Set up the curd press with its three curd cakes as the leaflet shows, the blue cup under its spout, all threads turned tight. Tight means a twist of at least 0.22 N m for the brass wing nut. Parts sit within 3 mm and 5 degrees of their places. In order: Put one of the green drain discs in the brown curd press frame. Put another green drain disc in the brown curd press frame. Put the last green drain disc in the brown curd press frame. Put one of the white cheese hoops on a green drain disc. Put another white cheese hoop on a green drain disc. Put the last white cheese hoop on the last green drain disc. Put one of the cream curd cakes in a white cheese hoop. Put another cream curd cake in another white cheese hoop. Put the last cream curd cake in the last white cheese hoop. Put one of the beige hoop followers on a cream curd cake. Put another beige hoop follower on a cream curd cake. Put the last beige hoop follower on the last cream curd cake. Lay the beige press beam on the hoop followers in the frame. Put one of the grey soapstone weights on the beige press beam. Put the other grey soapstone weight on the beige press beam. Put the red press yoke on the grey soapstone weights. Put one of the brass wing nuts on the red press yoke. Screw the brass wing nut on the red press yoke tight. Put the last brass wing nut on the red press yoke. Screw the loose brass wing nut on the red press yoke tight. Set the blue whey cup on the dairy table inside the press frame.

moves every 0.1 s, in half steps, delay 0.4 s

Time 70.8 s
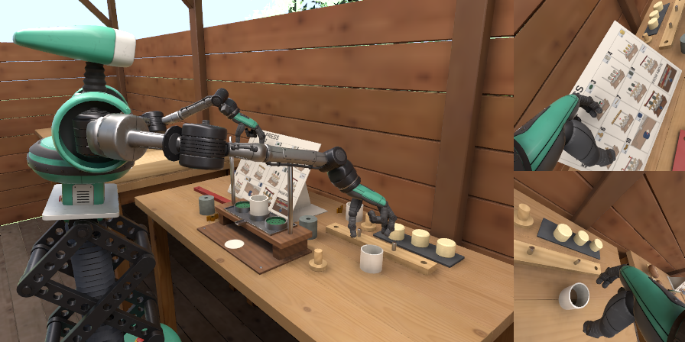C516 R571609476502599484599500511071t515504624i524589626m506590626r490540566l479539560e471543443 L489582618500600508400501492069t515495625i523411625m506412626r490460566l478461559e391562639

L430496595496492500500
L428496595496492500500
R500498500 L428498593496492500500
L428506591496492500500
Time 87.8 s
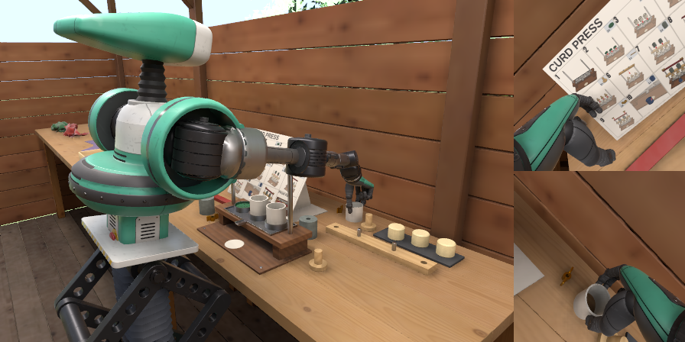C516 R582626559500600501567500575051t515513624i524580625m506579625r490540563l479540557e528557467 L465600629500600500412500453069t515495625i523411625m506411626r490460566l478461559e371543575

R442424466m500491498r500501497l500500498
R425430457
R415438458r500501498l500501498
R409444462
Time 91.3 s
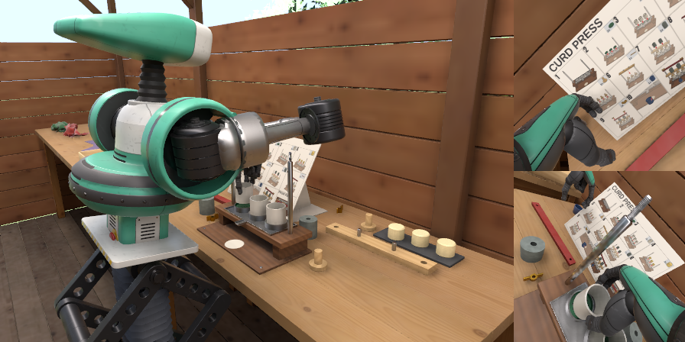C516 R486599545500600502540498592051t514513624i524579625m506578625r490543556l478542551e535534460 L465600629500600500412501453069t515495625i523411625m506411626r490460566l478461559e371543575

R500516500
R500512500
R500510500
R500508500
R500506500
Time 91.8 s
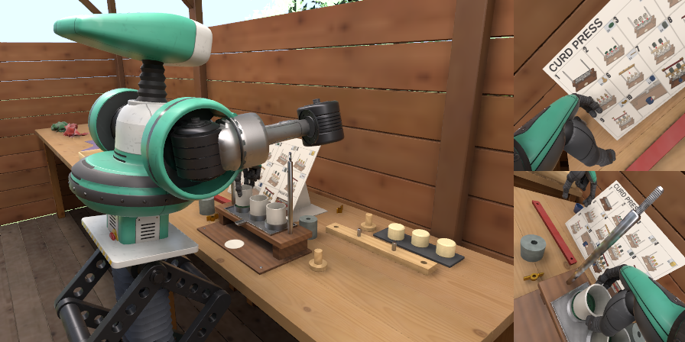C516 R486602545500600502540499592051t514513624i524579625m506578625r490543556l478542551e535536461 L465600629500600500412500452069t515495625i523411625m506411626r490460566l478461559e371543575

hold
hold
R500500498t502514499i499493500m500493499
Rt501505500i500498500m500498500
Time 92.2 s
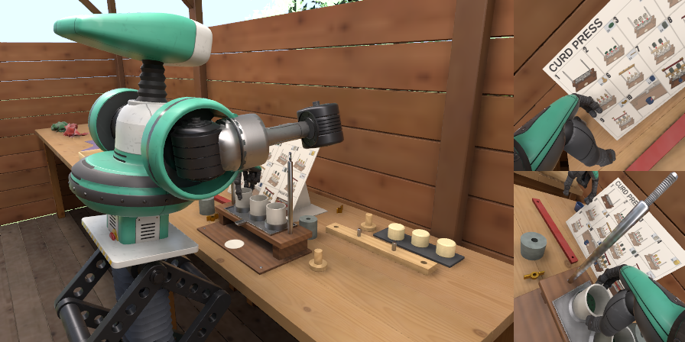C516 R486604545500600502540499592051t514513624i524579625m506578625r490543556l478542551e535537461 L465600629501600500412501453069t515495625i523411625m506411626r490460566l478461559e371543575

Rt500499500i500501500m500501500
Rt500499500m500501500
Rt500498500i500502500m500502500
Rt500498500i500502500m500502500
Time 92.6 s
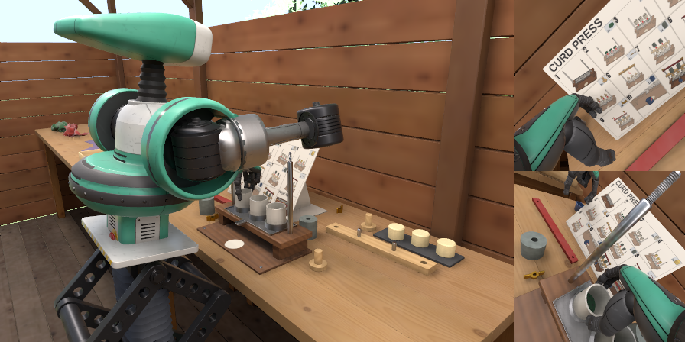C516 R486605545500600502540498592053t515512624i524580626m506579626r490543556l478542551e535537461 L465600629501600500412501453069t515495625i523411625m506411626r490460566l478461559e371543575

Rt500495500i500505500m500506500r500499501l500499501
Rt500494500i500507500m500508500r500497503
Ri499505500r500498506l500499504
Rt500498500r500499504l500499503
Rr500500503l501499506
Rr500500502
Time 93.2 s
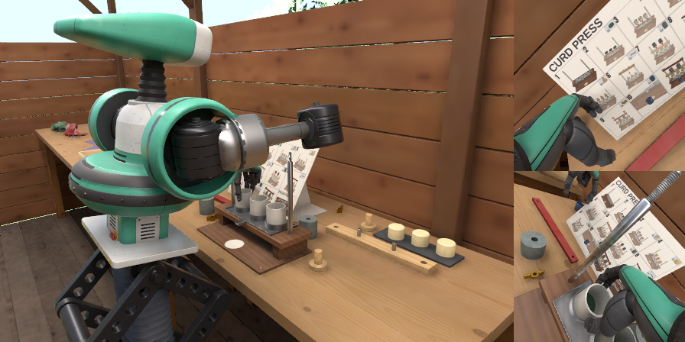C516 R486605545500600502540499592064t515507624i525586626m506586626r490541557l478541551e535537461 L465600629501600500412501453069t515495625i523411625m506411626r490460566l478461559e371543575

Rr500500502l501499504
R500498500r500500502l500500502
R502494500r500500502
R512480495r500500502
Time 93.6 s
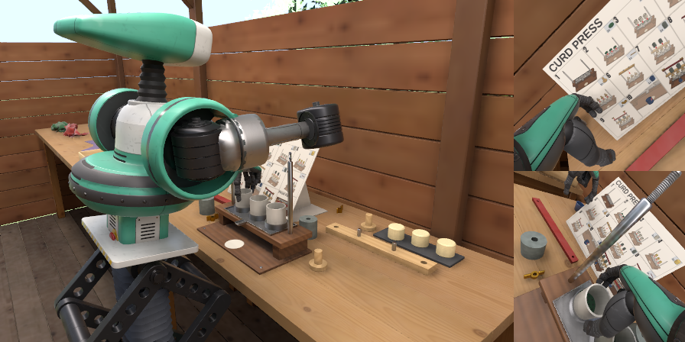C516 R486605545500600502540498592069t515505624i524588626m506589626r490540562l479539557e535537461 L465600629501600500412501453069t515495625i523411625m506411626r490460566l478461559e371543575

R525466490r500500502
R553458480
R576460471
R594464464500500502500
R600470459
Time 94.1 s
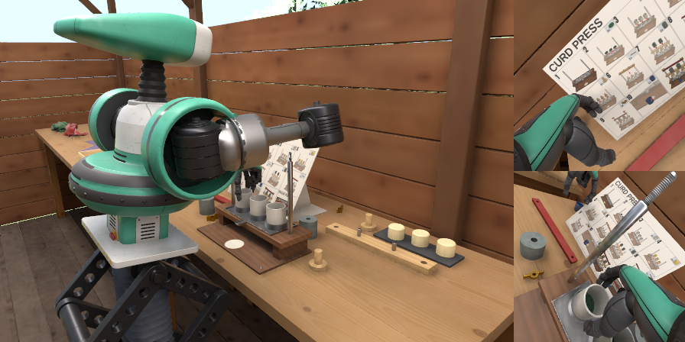C516 R488602545500600502540498592069t515505624i524588626m506589626r490540565l478539559e536535459 L465600629501600500412501453069t515495625i523411625m506411626r490460566l478461559e371543575

R604472461
R606474461
R606478461
R608482459
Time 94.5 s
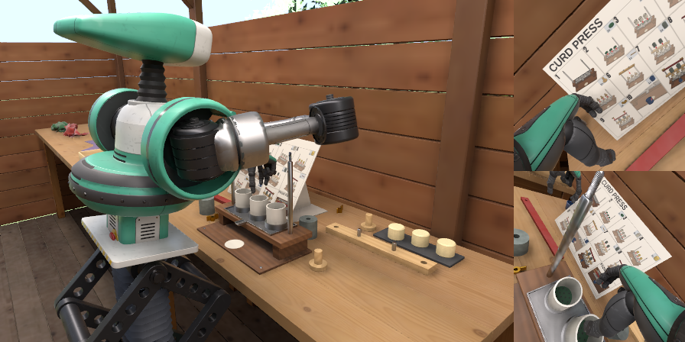C516 R503595539500600502540498592069t515505624i524588626m506589626r490540566l478539559e543531442 L465600629501600500412501453069t515495625i523411625m506411626r490460566l478461559e371543575

R607488457
R607494457
R605502457500504500500
R605508457500510500500e497506448
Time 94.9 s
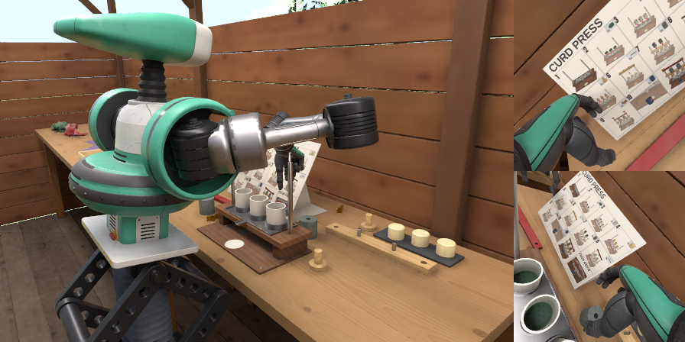C516 R525590530500600502540498592069t515505624i524588626m506589626r490540566l478539559e546531425 L465600629501600500412501453069t515495625i523411625m506411626r490460566l478461559e371543575

R605512457500518498500e495504460
R603516457500524498500e496508468
R603518455500530500500e496510476
R603524453498534500500e497508478
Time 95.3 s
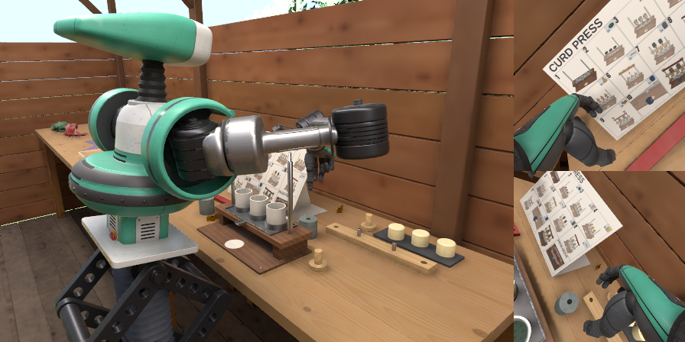C516 R546589521500600502541499591069t515505624i524588626m506589626r490540566l478539559e545532412 L465600629501600500412501453069t515495625i523411625m506411626r490460566l478461559e371543575

R605522455500536498500
R603522457500538498500
R603522457500538500500
R603522457498536500500
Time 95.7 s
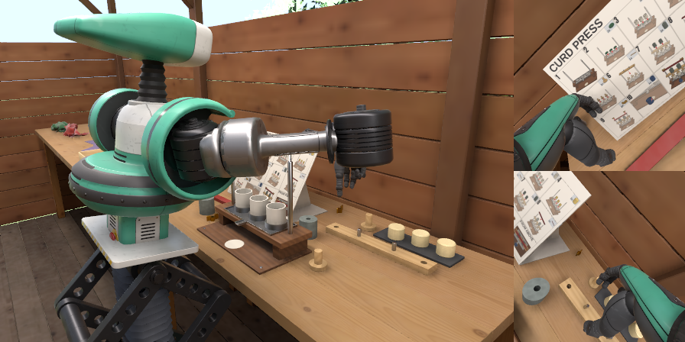C516 R565592513500600501554499584069t515505624i524588626m506589626r490540566l478539559e544534407 L465600629501600500412501452069t515495625i523411625m506411626r490460566l478461559e371543575

R604522459500534498500
R604522459500532498500
R604522459500530498500
R602522459500526498500
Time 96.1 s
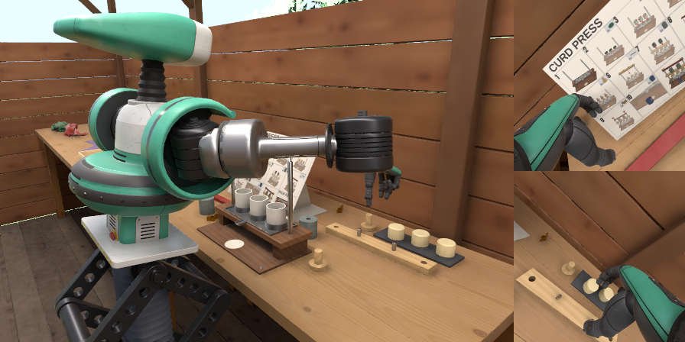C516 R589598503500600501576499565069t515505624i524588626m506589626r490540566l478539559e544536406 L465600629501600500412501453069t515495625i523411625m506411626r490460566l478461559e371543575

R598526461500516498500
R592528464500508498500
R570530473
R545530483
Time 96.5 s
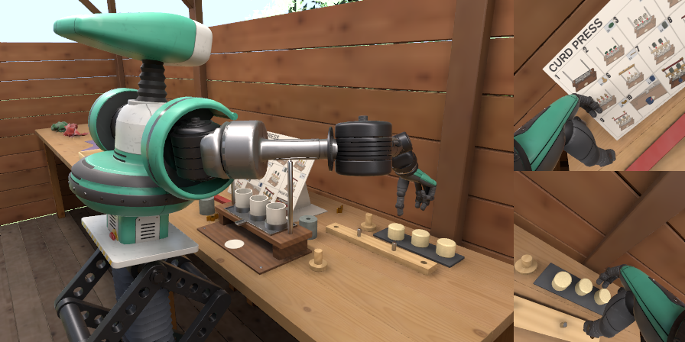C516 R610602494500600501588500547069t515505624i524588626m506589626r490540566l478539559e545539410 L465600629500600500412501452069t515495625i523411625m506411626r490460566l478461559e371543575

R520518493500500498500
R506506498
hold
hold
